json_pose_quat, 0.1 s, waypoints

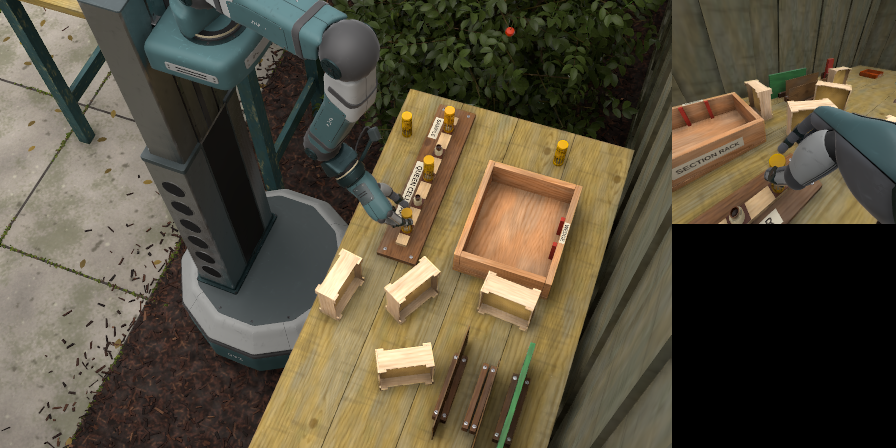R 477 -83 101, 53 35 -77, 55 -83 0, 16, tips 15 25 125, 15 66 126, 7 44 66. Camera 800 -906 1662, -25 42 -87, 92 39 -8
{"arm": {"position": [0.477, -0.083, 0.101], "rotation": [0.099, -0.900, -0.271, -0.325], "gripper": 0.016, "thumb": [0.015, 0.025, 0.125], "index": [0.015, 0.066, 0.126], "middle": [0.007, 0.044, 0.066]}}

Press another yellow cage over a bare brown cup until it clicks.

{"arm": {"position": [0.484, -0.073, 0.121], "rotation": [0.101, -0.899, -0.275, -0.325], "gripper": 0.025, "thumb": [0.015, 0.019, 0.124], "index": [0.015, 0.075, 0.126], "middle": [0.007, 0.044, 0.071]}}
